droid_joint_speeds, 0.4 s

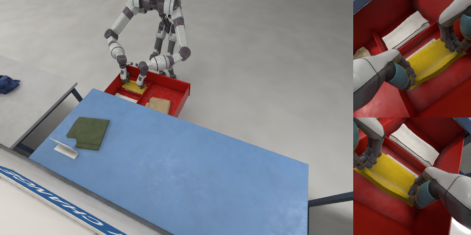R joints 85 30 -66 89 46 -83 51, 757 -70 661, -38 -1 -93, 93 2 -38, 0, tips 23 51 151, 31 71 154, 6 68 153. L joints 79 33 -57 88 50 -79 38, 763 117 660, -39 -4 -92, -91 15 38, 0, tips 22 -51 152, 30 -70 155, 6 -66 153. Torso joints 361. Base. Camera 1807 978 2011, -49 -22 -84, -39 92 -2

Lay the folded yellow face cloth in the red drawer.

[-0.01, 0.01, 0.00, 0.04, 0.00, -0.02, 0.02, 0.86, -0.003, -0.030, 0.008, 0.000, 0.021, 0.006, 0.000, 0.014, 0.004, -0.01, 0.02, 0.00, 0.04, 0.00, -0.01, 0.02, 0.90, -0.001, 0.030, 0.008, 0.001, -0.020, 0.004, 0.000, -0.014, 0.004, 0.000, 0.000, 0.000, 0.000]
